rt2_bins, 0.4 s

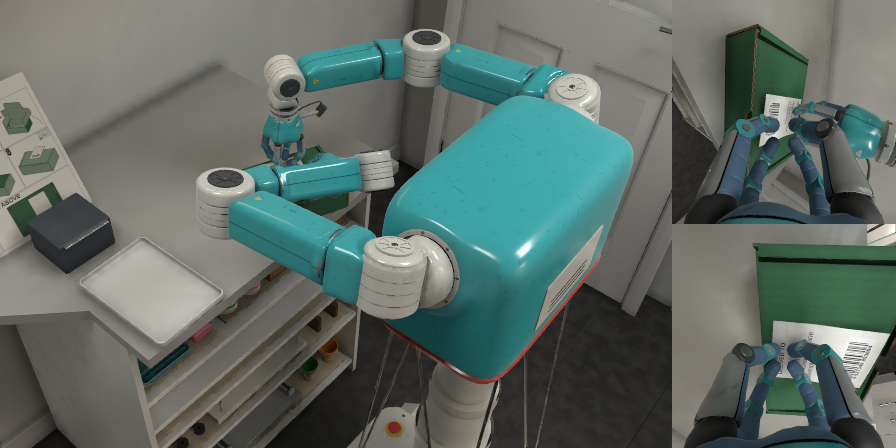R 531 -24 84, 4 -1 -100, -42 91 -2, 16, tips 0 -14 123, 14 0 123, 0 15 123, -14 0 123. L 427 20 123, 81 -6 -59, 49 63 60, 19, tips 0 16 124, 16 0 123, 0 -16 123, -16 0 123. Base. Camera -355 917 1164, 44 -56 -70, -77 -64 3

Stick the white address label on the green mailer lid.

0 127 129 144 128 128 128 211 128 127 128 129 128 128 128 129 127 127 128 128 152 180 150 125 176 109 182 128 133 127 133 128 128 128 123 128 123 128 128 128 128 128
